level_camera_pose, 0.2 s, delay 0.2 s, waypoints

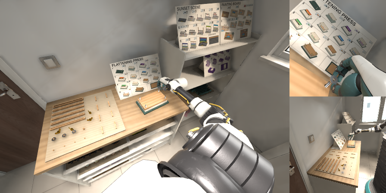R 127 612 683, -20 94 27, -48 -33 81, 13, tips 15 31 124, 23 63 125, 6 56 124, -10 43 56, -22 42 51. Base. Head -40 46. Camera 707, 0 72 69, 100 0 0
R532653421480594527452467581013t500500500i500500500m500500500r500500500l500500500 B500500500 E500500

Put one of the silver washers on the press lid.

R532655420476593527453464581000t502511497i498490497l501499501 E501500
